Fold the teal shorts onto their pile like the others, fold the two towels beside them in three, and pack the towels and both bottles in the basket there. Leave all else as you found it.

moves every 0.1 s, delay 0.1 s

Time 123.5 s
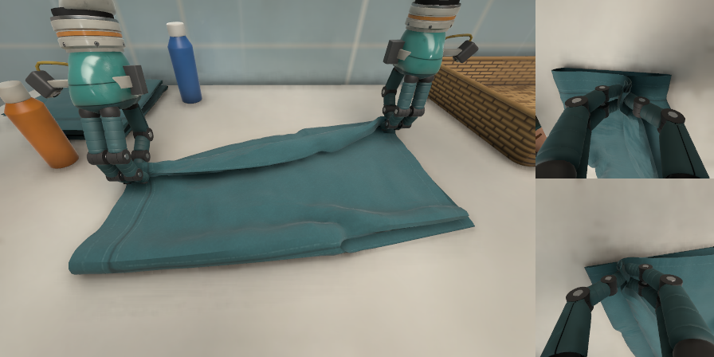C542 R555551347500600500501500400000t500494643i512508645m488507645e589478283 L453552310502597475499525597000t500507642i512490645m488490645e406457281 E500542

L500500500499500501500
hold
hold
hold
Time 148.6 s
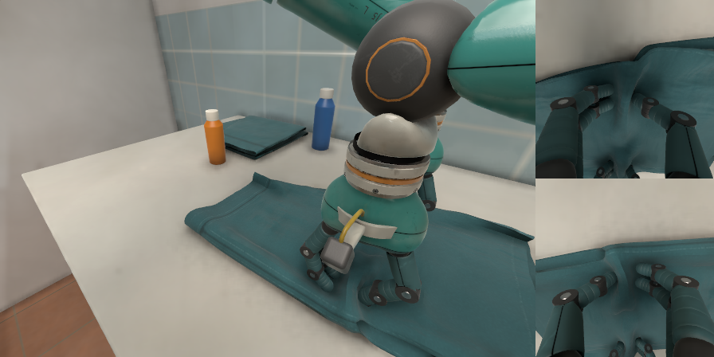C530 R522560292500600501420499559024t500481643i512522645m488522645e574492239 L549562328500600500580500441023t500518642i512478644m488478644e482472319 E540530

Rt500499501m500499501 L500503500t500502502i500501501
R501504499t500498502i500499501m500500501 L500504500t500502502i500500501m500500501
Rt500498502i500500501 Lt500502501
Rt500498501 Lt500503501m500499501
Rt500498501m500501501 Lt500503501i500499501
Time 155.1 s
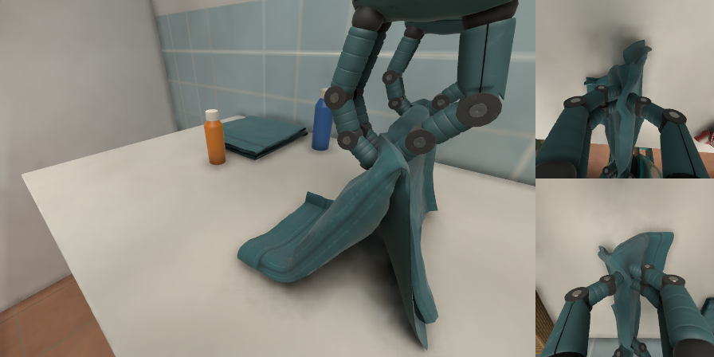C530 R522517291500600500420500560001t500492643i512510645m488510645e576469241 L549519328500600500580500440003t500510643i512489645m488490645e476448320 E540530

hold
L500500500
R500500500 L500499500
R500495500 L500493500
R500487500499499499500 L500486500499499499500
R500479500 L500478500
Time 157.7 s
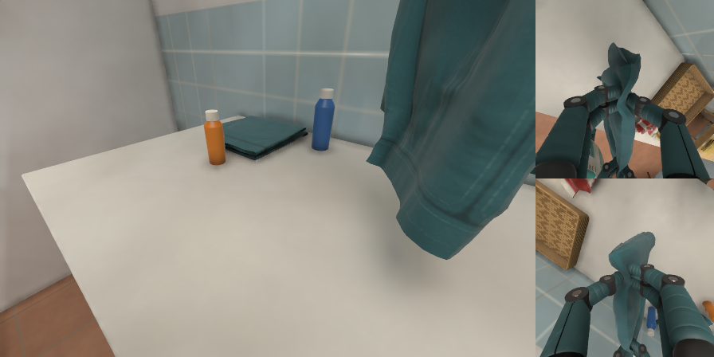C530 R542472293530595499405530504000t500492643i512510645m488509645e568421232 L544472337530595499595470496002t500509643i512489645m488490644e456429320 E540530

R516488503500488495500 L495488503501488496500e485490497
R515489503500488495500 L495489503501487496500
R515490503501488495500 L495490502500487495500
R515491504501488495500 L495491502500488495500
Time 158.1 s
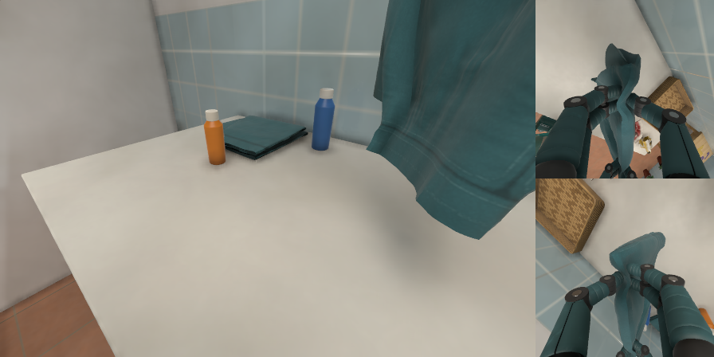C530 R549467294536593506408537487000t500492643i512509645m488509645e570419229 L542467338536593506592463514002t500509643i512489645m488490644e449426319 E540530

R515491505500488495500 L496491502500488495500
R514491505500487495500 L497492501500488496500
R514491505500487495500 L497492500501488496500
R514492505501488496500 L497492499502487496500
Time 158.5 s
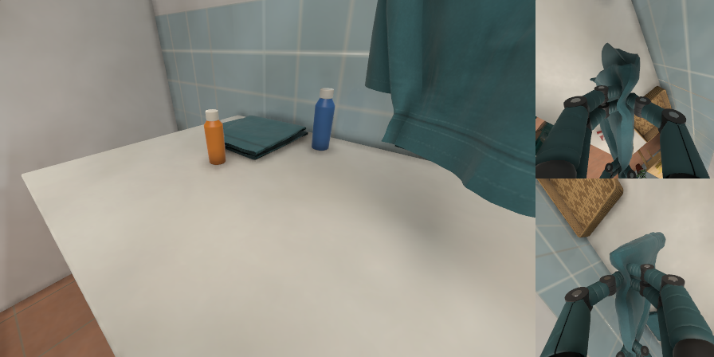C530 R555464296540591513414543472000t500492643i512509645m488509645e572419227 L541463339540591513586458528002t500509643i512489645m488491644e446424318 E540530

R513492506502488496500 L497492499502487496500
R513492506502488496500 L497492499502488497500
R512493506502487497500 L497493498502487497500
R513493506502487497500 L496493497502487497500
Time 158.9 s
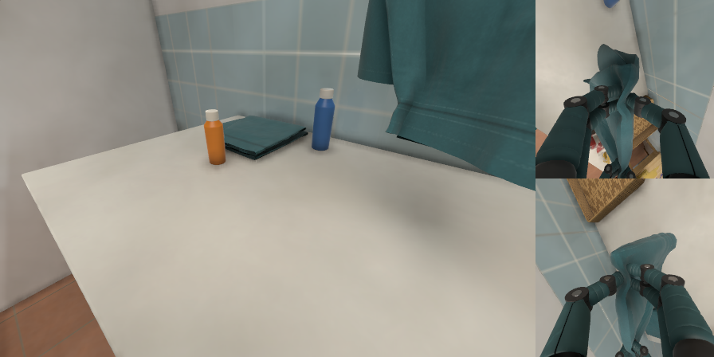C530 R560460299542588523423548458000t500492643i512509645m488509645e575418224 L540460339541588523577452542002t500509643i512489645m488491644e443422317 E540530

R513493507502488497500 L496494497502487497500
R513493507502488497500e509499490 L496494496502487497500
R512494508502487496500 L496494496502488497500
R512494508503487496500e512506493 L496494496503488497500e498490493
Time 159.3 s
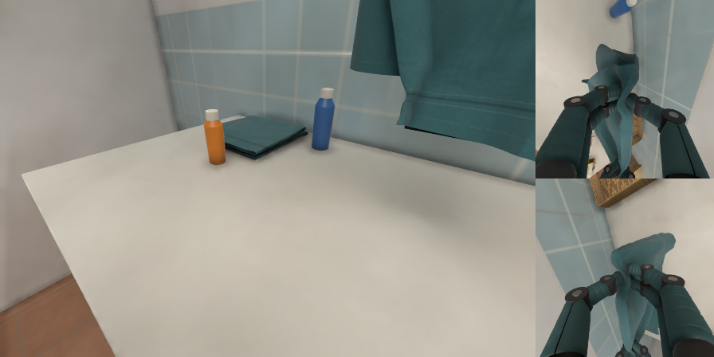C530 R566457303540585534434552446000t500492643i512509645m488509645e580419220 L538457337540585534565448554002t500509643i512489645m488491644e441418315 E540530

R512495508503488497500 L496495496503487497500
R511496506502490498500 L497496495502490498500
R507497505501493498500 L497497497501493499500
L498498499500496499500
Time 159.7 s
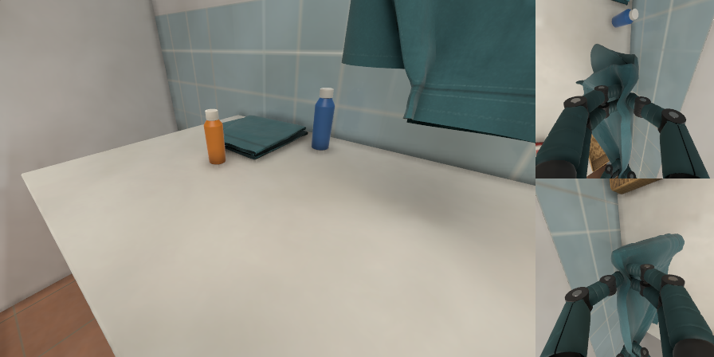C530 R571455307537582544447557437000t500492643i512509645m488509645e585421217 L537455336537582543553443563002t500509643i512489645m488491644e441414312 E540530

hold
L499500500
R501499499500500500500
hold
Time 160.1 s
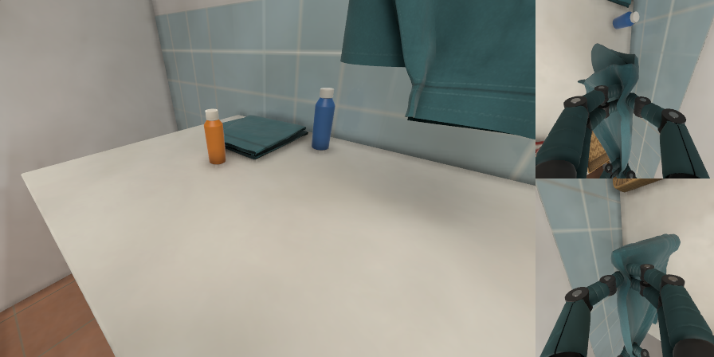C530 R571455307537582544448557437000t500492643i512509645m488509645e585421217 L536455335537582544552443563002t500509643i512489645m488491644e441414312 E540530

hold
hold
hold
hold
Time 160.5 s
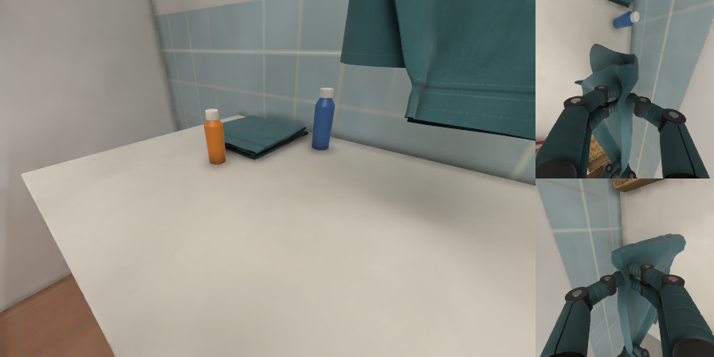C530 R571455307537582544448557437000t500492643i512509645m488509645e585421217 L536455335537582544552443563002t500509643i512489645m488491644e441414312 E540530

hold
hold
hold
hold
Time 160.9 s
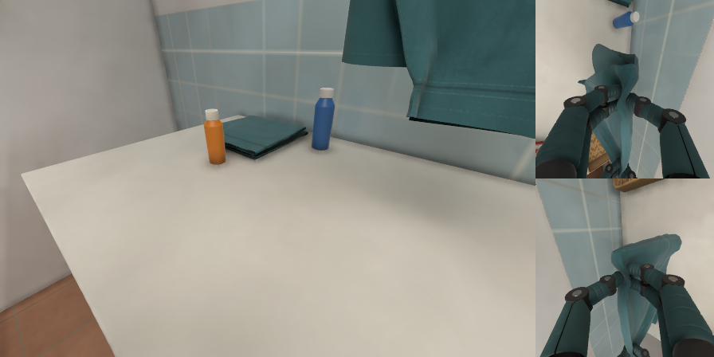C530 R571455307537582544448557437000t500492643i512509645m488509645e585421217 L536455335537582544552443563002t500509643i512489645m488491644e441414312 E540530

hold
hold
hold
hold
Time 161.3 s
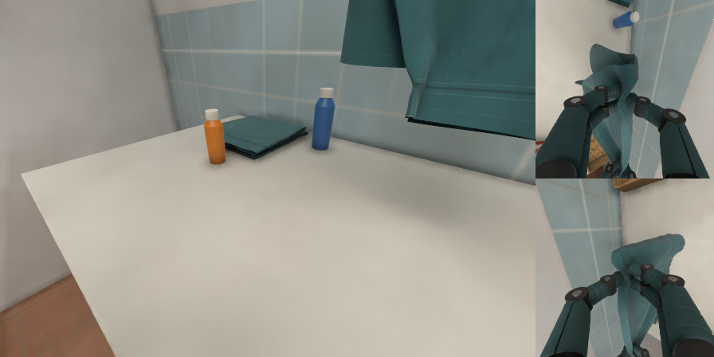C530 R571455307537582544448557437000t500492643i512509645m488509645e585421217 L536455335537582544552443563002t500509643i512489645m488491644e441414312 E540530

hold
hold
hold
hold
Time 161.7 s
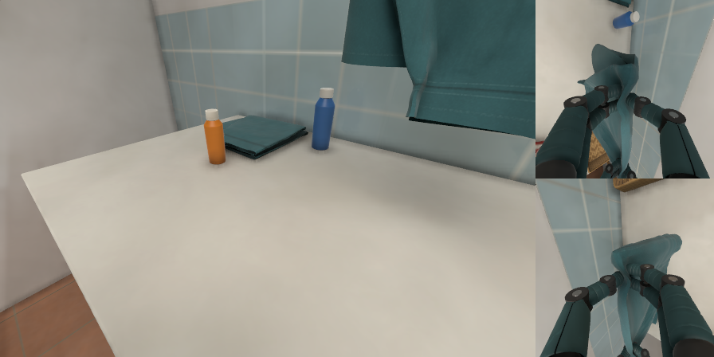C530 R571455307537582544448557437000t500492643i512509645m488509645e585421217 L536455335537582544552443563002t500509643i512489645m488491644e441414312 E540530

E486495
E458484
E425472
E402463
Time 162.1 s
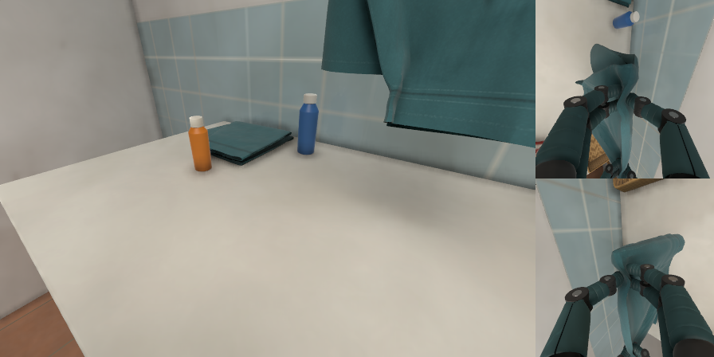C527 R559456316530582549458557430000t500492643i512509645m488509645e585422229 L521456339530582548543443570002t500509643i512489645m488491644e429415303 E532527

E398462
E415468
E446480
hold
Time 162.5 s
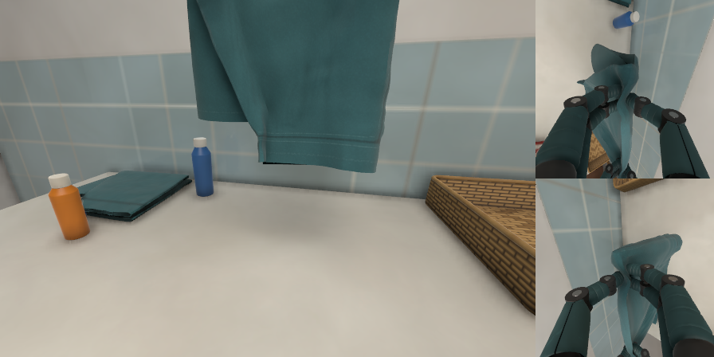C519 R524459331511582556485557420000t500492643i512509645m488509645e579426259 L480459339511582556516443581002t500509643i512489645m488491644e407419273 E511519

hold
hold
hold
hold
hold
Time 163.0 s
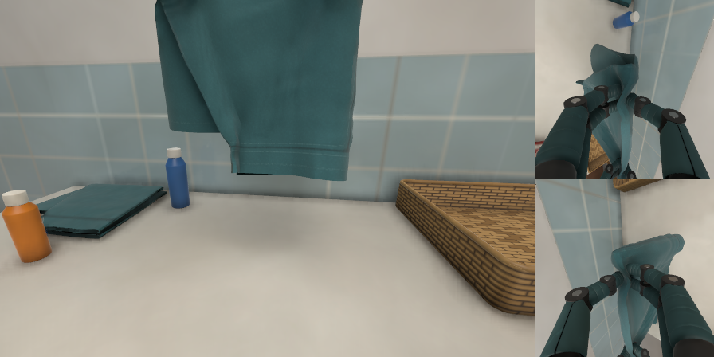C518 R518460332508582557489557419000t500492643i512509645m488509645e577426263 L474460338508582556511443581002t500509643i512489645m488491644e405419268 E508518

hold
hold
hold
hold
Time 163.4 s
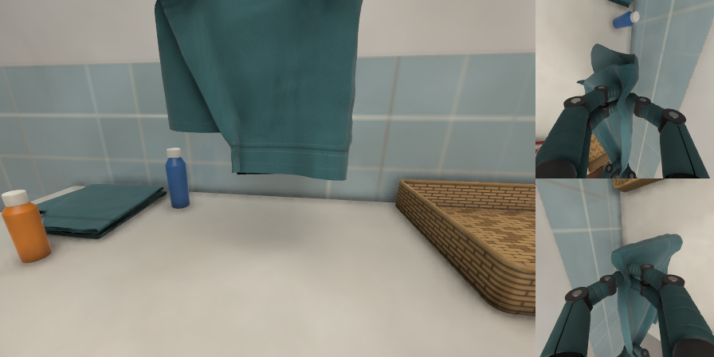C518 R518460332508582557489557419000t500492643i512509645m488509645e577426263 L473460338508582556511443581002t500509643i512489645m488491644e405419268 E508518

B500501500
B500504500
B501507500
B501510500
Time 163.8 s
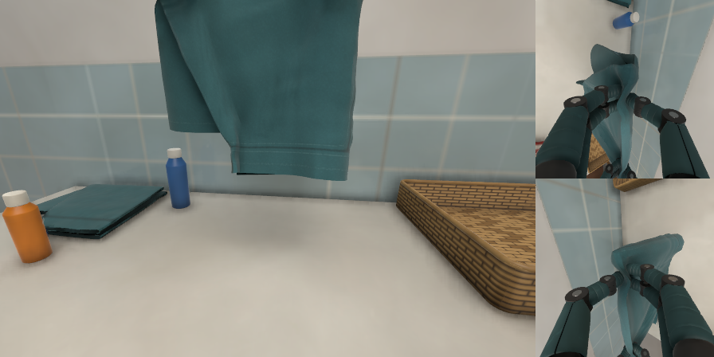C518 R518460332508582557489557419000t500492643i512509645m488509645e577426263 L474460338508582556511443581002t500509643i512489645m488491644e405419268 E508518

B501512500
B502515500
B502517500
B502520500
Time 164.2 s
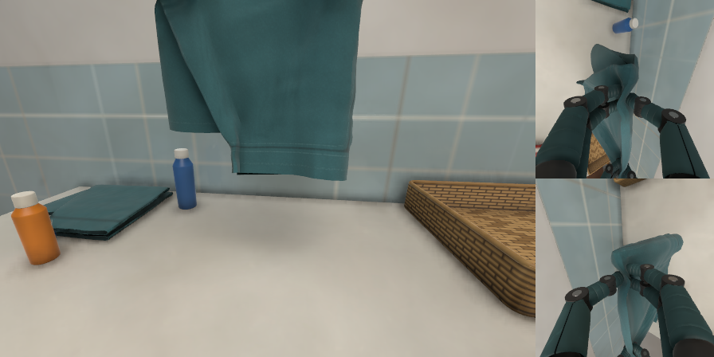C518 R518460332508582557489557419000t500492643i512509645m488509645e578426263 L474460338508582556511443581002t500509643i512489645m488491644e405419267 E508518

B502522500
B503524500
B503526501
B503529501
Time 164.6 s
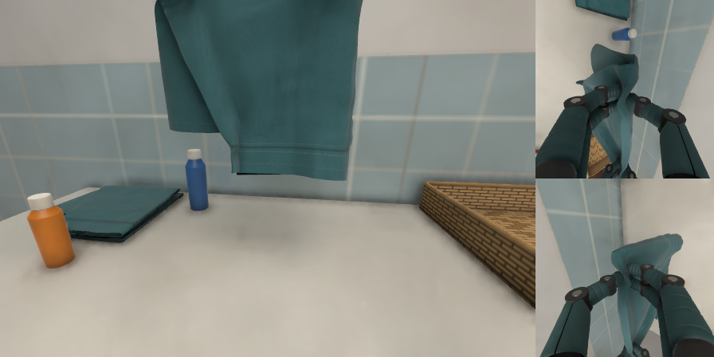C518 R518460332508582557489557419000t500492643i512509645m488509645e577426263 L474460338508582556511443581002t500509643i512489645m488491644e405419268 E508518

B503531500
B504532500
B504533500
B504535500
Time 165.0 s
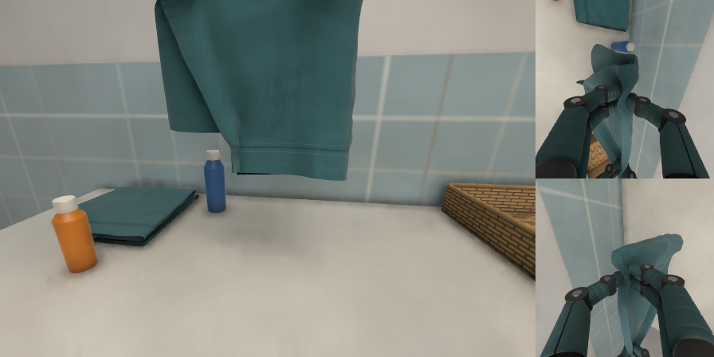C518 R518460332508582557489557419000t500492643i512509645m488509645e579426263 L473460338508582556511443581002t500509643i512489645m488491644e407419267 E508518

B504536500
B504537501
B504538501
B504539500
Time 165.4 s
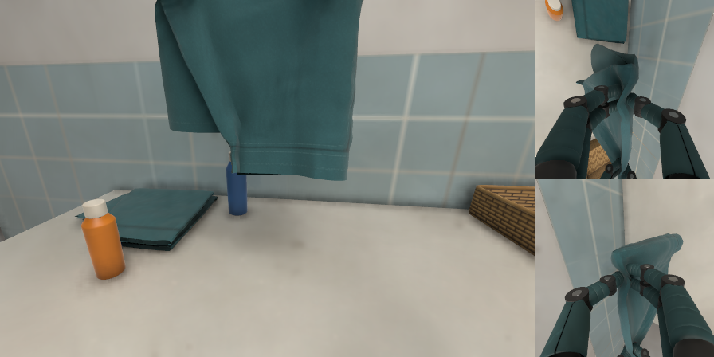C518 R518460332508582557489557419000t500492643i512509645m488509645e577426263 L473460338508582556511443581002t500509643i512489645m488491644e405419268 E508518

B504539500
B504539500
B504540500
B504540500
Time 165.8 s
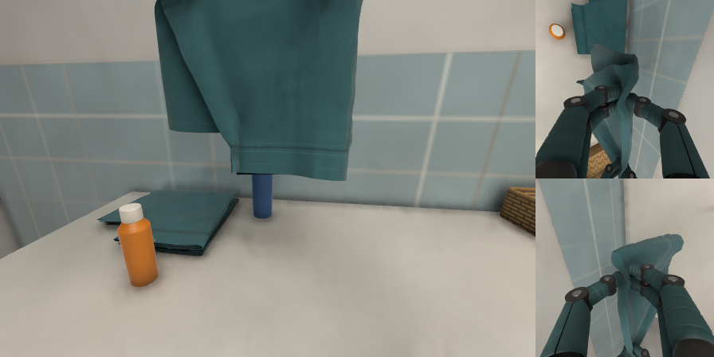C518 R518460332508582557489557419000t500492643i512509645m488509645e579426263 L474460338508582556511443581002t500509643i512489645m488491644e407419267 E508518

B504539501
B504539501
B504538500
B504537500
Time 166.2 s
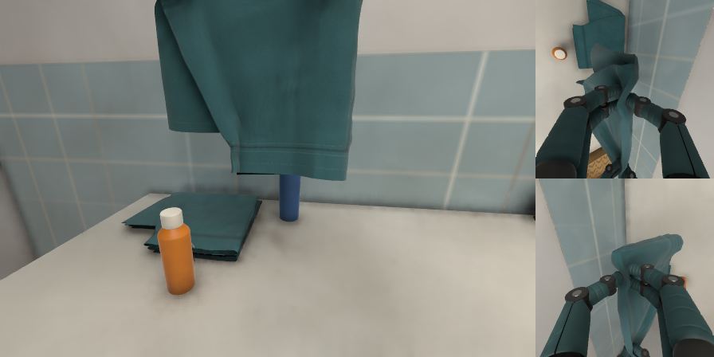C518 R518460332508582557489557419000t500492643i512509645m488509645e579426263 L474460338508582556511443581002t500509643i512489645m488491644e407419267 E508518

B504537500
B504536500
B504534500
B504532501
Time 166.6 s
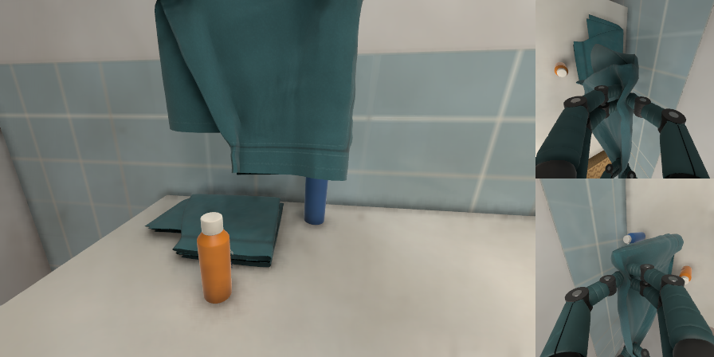C518 R518460332508582557489557419000t500492643i512509645m488509645e579426263 L473460338508582556511443581002t500509643i512489645m488491644e407419267 E508518

B503531501
B503529500
B503527500
B503525500
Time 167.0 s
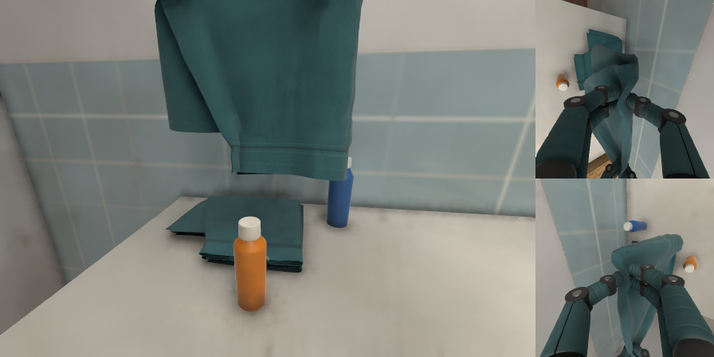C518 R518460332508582557489557419000t500492643i512509645m488509645e577426263 L473460338508582556511443581002t500509643i512489645m488491644e405419268 E508518

B502523500
B502521500
B502518500
B502516500
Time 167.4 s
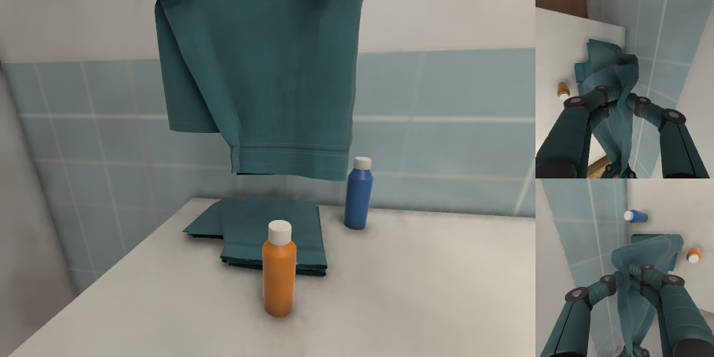C518 R518460332508582557489557419000t500492643i512509645m488509645e578426263 L473460338508582556511443581002t500509643i512489645m488491644e406419267 E508518

B501513500
B501511500
R501500499 B501508500
B501505500
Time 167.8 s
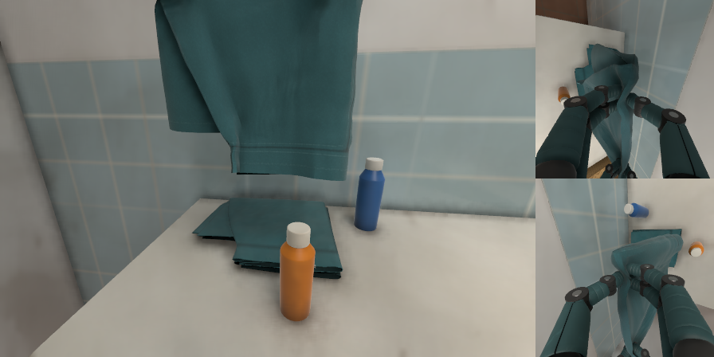C518 R518460332508582557489557419000t500492643i512509645m488509645e577426263 L473460338508582556511443581002t500509643i512489645m488491644e405419268 E508518

hold
hold
hold
hold
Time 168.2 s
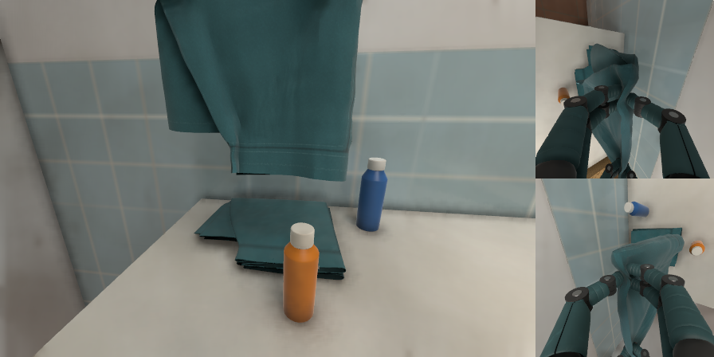C518 R518460332508582557489557419000t500492643i512509645m488509645e577426263 L473460338508582556511443581002t500509643i512489645m488491644e404419268 E508518

hold
hold
R500500500 L500500500
hold
hold
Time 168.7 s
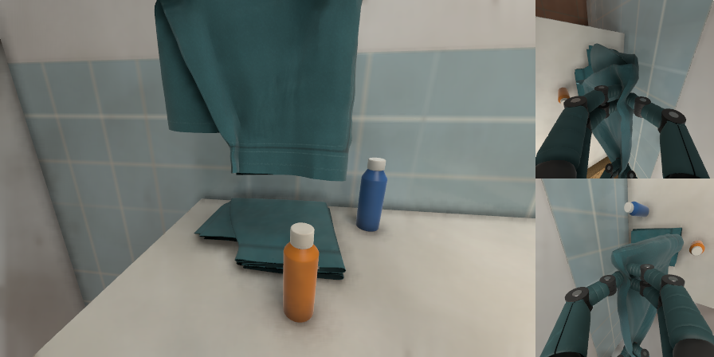C518 R518460332508582557489557419000t500492643i512509645m488509645e577426263 L474460338508582556511443581002t500509643i512489645m488491644e405419268 E508518

hold
hold
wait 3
R500504501e502508505 L500504501499500500500e499507506
R501515503498500500500e504524517 L501515503498500500500e496523518
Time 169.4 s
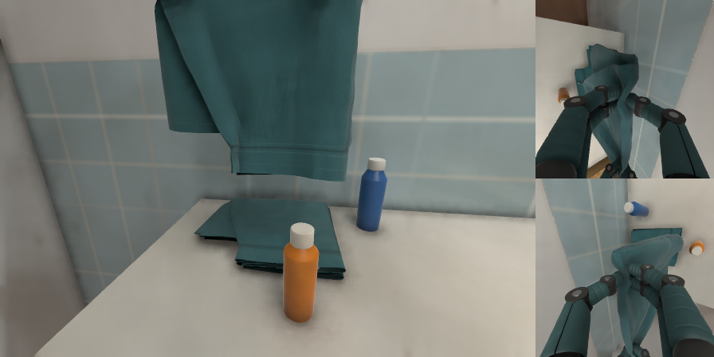C518 R518460332508582557489557419000t500492643i512509645m488509645e577426263 L474460338508582556511443581002t500509643i512489645m488491644e405419268 E508518

R501527505e507540527 L501527505498500500500e494539528
R500531504498500500500e507547530 L501531504498500501500e492547530
R499525501e506545526 L500525500e493548527
R499521497e503540521 L500521497501500500500e494546523
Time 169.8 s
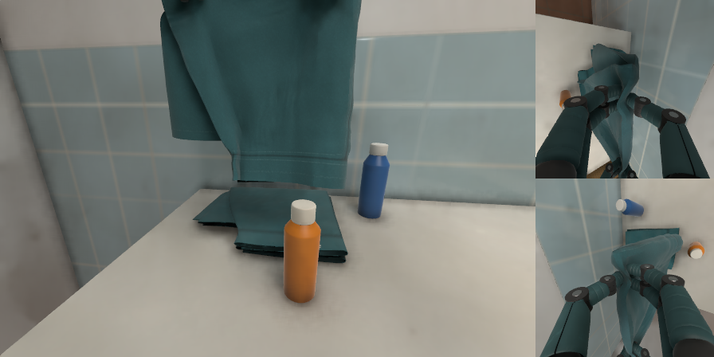C518 R518463334507584554489554417000t500492643i512509645m488509645e579432273 L474463340508584553511446584002t500509643i512489645m488491644e403424278 E508518

R499515496e501532516 L500516496e497538518
R499512497501500500500e500527512 L500512497501500500500e499532514
R499514498501500500500e499527512 L500514498501500500500e500532513
R500514498e498529512 L500515498501500500500e502535514
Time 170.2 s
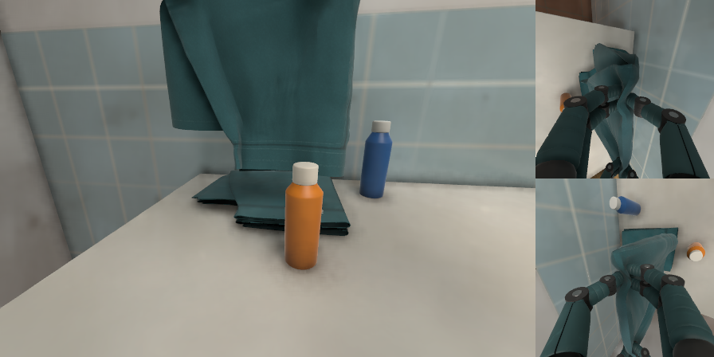C518 R518458335507583555489556418000t500492643i512509645m488509645e580437284 L474458341508583555511445583002t500509643i512489645m488491644e401432290 E508518

R499511497501500500500e496528511 L500511497501500500500e504536515
R499505496e495521508 L500504497501500500500e506530514
R500498497501500499500e496510504 L500498498501500500500e506516509
L500498499501500500500
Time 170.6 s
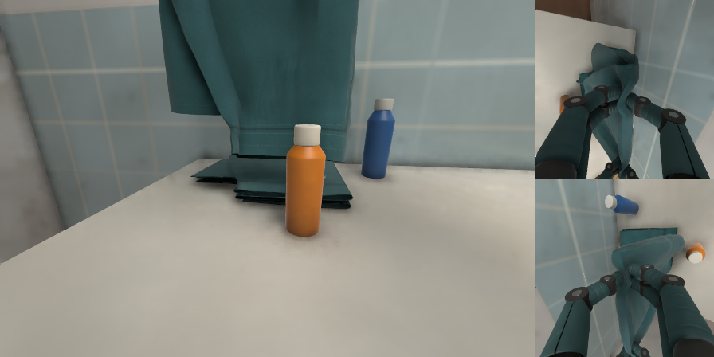C518 R518452335508582557490557419000t500492643i512509645m488509645e579437289 L474451341508582556511443582002t500509643i512489645m488491644e404435297 E508518

hold
R499503501500500500500
hold
R500501500
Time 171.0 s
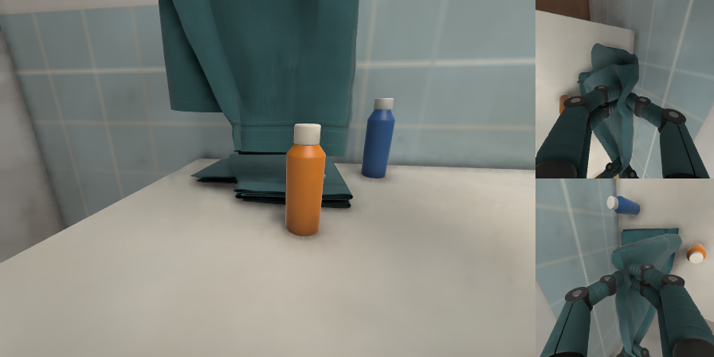C518 R518452335508582557490557419000t500492643i512509645m488509645e578438289 L474452341508582556511443581002t500509643i512489645m488491644e404436297 E508518

hold
hold
hold
hold
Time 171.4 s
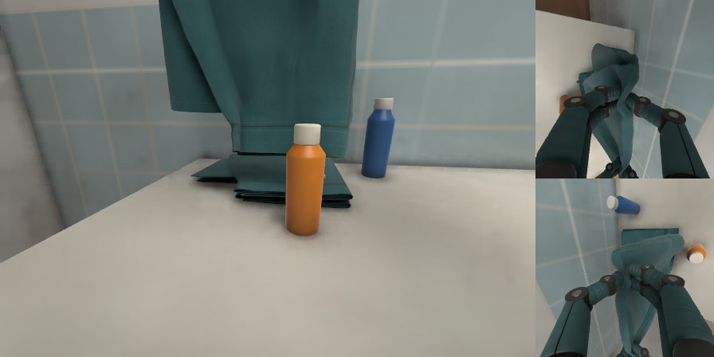C518 R518452335508582557490557419000t500492643i512509645m488509645e578438289 L474452341508582556511443582002t500509643i512489645m488491644e403436297 E508518

hold
hold
hold
hold
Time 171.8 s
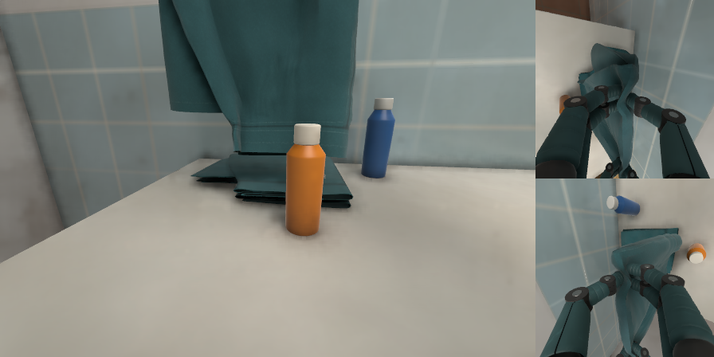C518 R518452335508582557490557419000t500492643i512509645m488509645e578438289 L474452341508582556511443582002t500509643i512489645m488491644e403436297 E508518

hold
hold
hold
hold
hold
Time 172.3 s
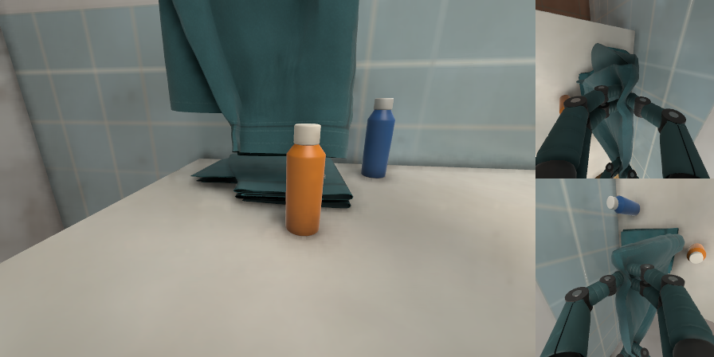C518 R518452335508582557490557419000t500492643i512509645m488509645e578438289 L474452341508582556511443582002t500509643i512489645m488491644e403436297 E508518

hold
hold
hold
hold
hold
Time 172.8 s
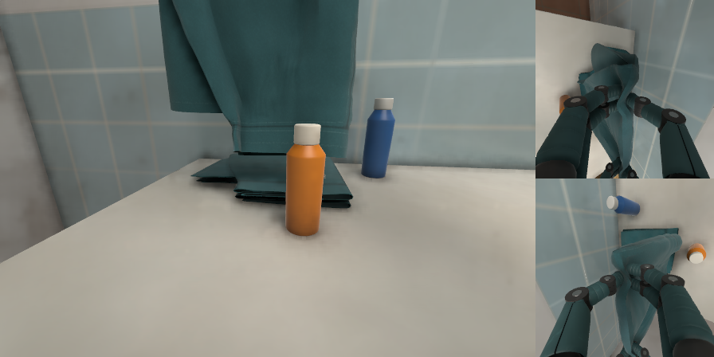C518 R518452335508582557490557419000t500492643i512509645m488509645e578438289 L474452341508582556511443582002t500509643i512489645m488491644e403436297 E508518

hold
hold
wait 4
R501503501 L501503502
R502506504e505499498 L502506504
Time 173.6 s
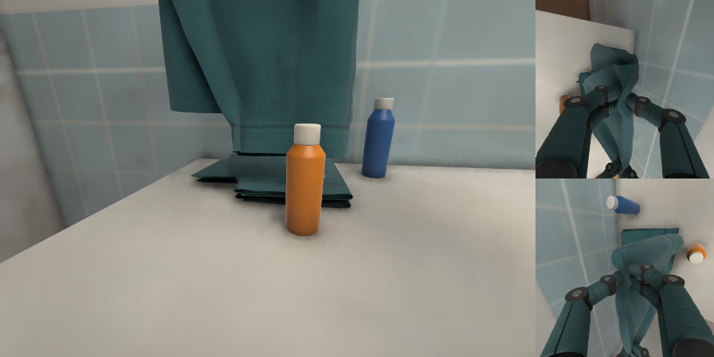C518 R518452335508582557490557419000t500492643i512509645m488509645e578438289 L474452341508582556511443582002t500509643i512489645m488491644e403436297 E508518

R503511506500501501500e508496496 L503511506
R503513507e509495495 L504514507
R503515507e509495495 L503516507501501500500
R502516506e507496496 L502516507
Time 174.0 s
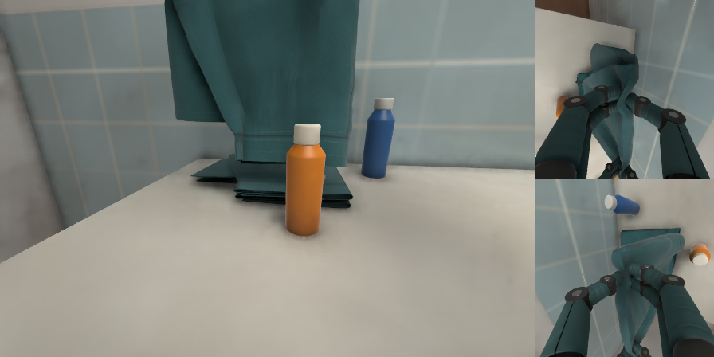C518 R519457338508582557488557419000t500492643i512509645m488509645e582436287 L475457344508582556511443581002t500509643i512489645m488491644e404439298 E508518

R501516506e506498497 L501516506500500500500
R501517506e505502499 L501518505
R501516506 L501517506
R501515506 L501516507
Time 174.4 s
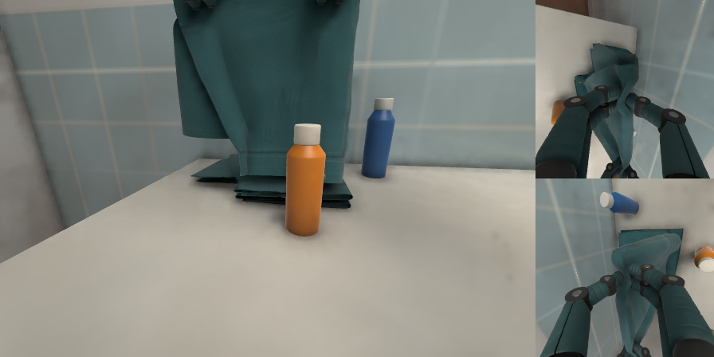C518 R520465340508582557488557419000t500492643i512509645m488509645e584437287 L476465346508582557511443581002t500509643i512489645m488491644e403442299 E508518

R502515509 L501515509
R502513511501500500500 L501512511
R502512513 L501511513
R502512514 L502511514
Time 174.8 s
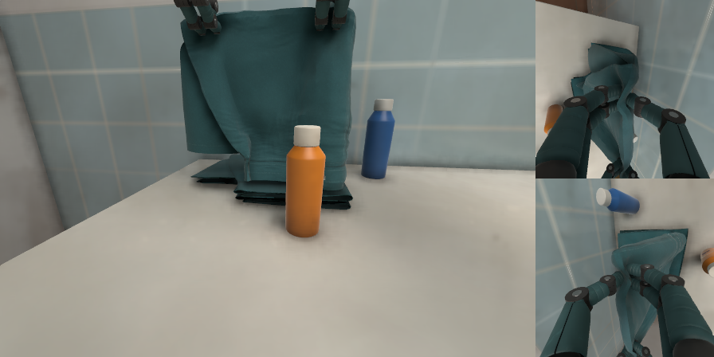C518 R520471344508582557488557419000t500492643i512509645m488509645e584440288 L476471350508582557511443581002t500509643i512489645m488491644e403445300 E508518

R502511514 L502512514
R502512513 L502512513
R503512513 L502511512
R502512512 L502512512
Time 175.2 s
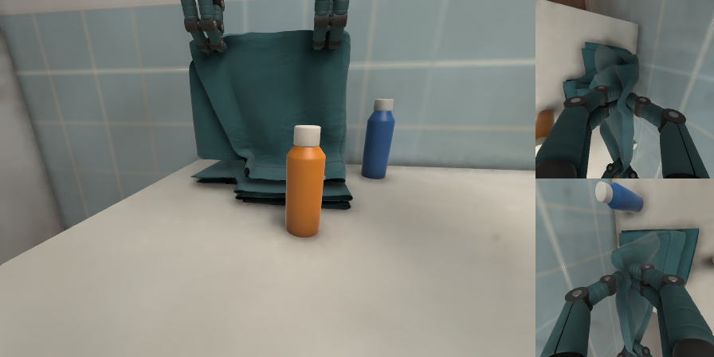C518 R521476350508582557488557419000t500492643i512509645m488509645e584444289 L477476356508582556511443581002t500509643i512489645m488491644e405448301 E508518

R502512512 L502513512
R502513512 L502512513
R502513512 L502512513
R502512512 L502512512
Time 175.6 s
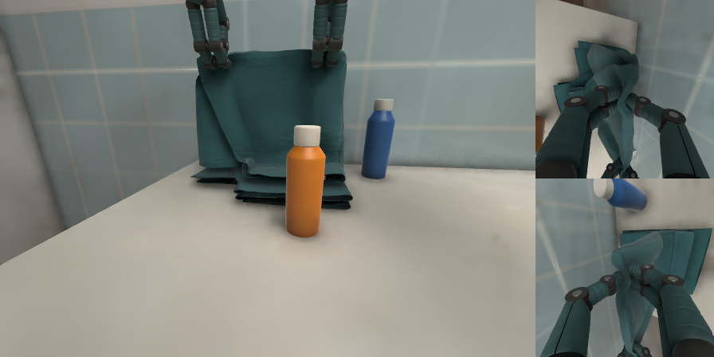C518 R522482356508582557488557419000t500492643i512509645m488509645e583448290 L478482362508582556511443581002t500509643i512489645m488491644e407452303 E508518

R502512512 L502512512
R502512512 L502512512
R502513512 L501513512
R502513512 L501513512
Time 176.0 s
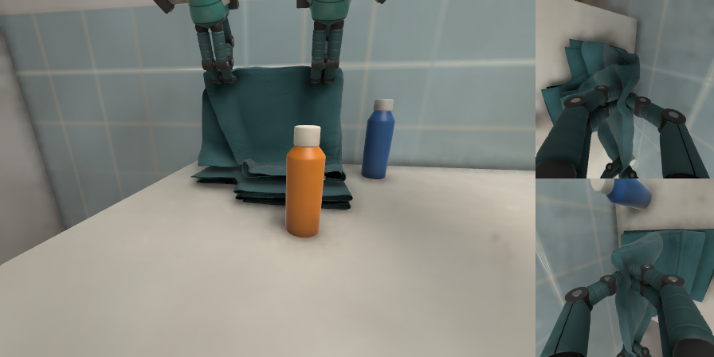C518 R523488361507582557488557419000t500492643i512509645m488509645e582451291 L479488368508582556511443581002t500509643i512489645m488491644e408455304 E508518

R502513512 L502512512
R502512512 L502511512
R502510510 L501510510
R501507507 L501507506
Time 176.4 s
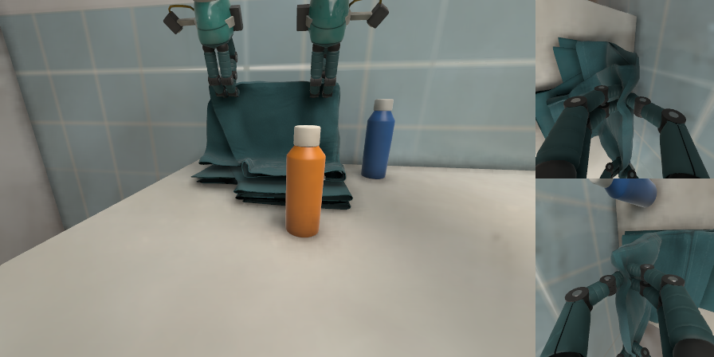C518 R523493366507582557488557419000t500492643i512509645m488509645e580454292 L479492372508582556512443581002t500509643i512489645m488491644e410457305 E508518

L501503503
hold
hold
R501500500
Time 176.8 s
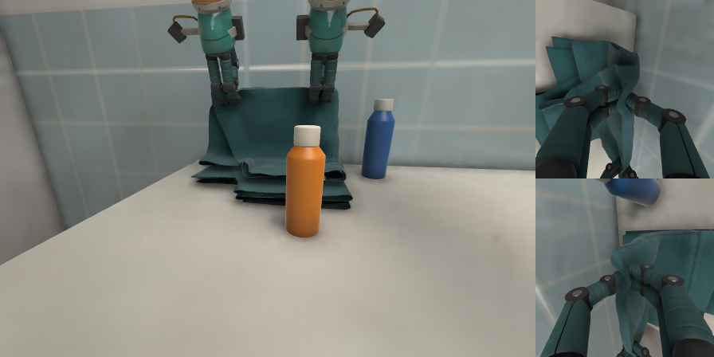C518 R523495368507582557488557419000t500492643i512509645m488509645e580455293 L480495374508582556512443581002t500509643i512489645m488491644e411458306 E508518

hold
hold
R501500500
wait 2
R500499500500500499500
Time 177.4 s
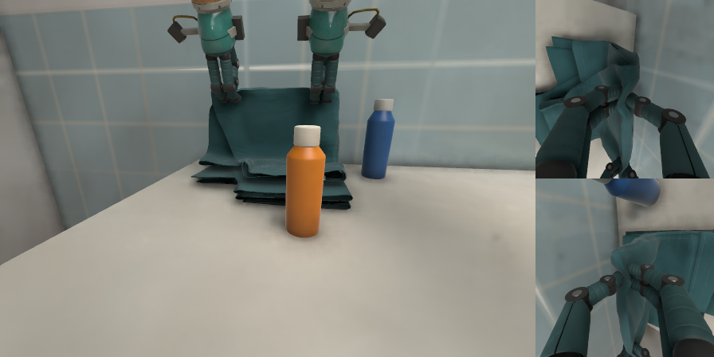C518 R524495368507582557488557419000t500492643i512509645m488509645e580455292 L480495374508582556512443581002t500509643i512489645m488491644e411458306 E508518

hold
R500498498 L499499499
R500496496 L499496496
R499492493 L499492493
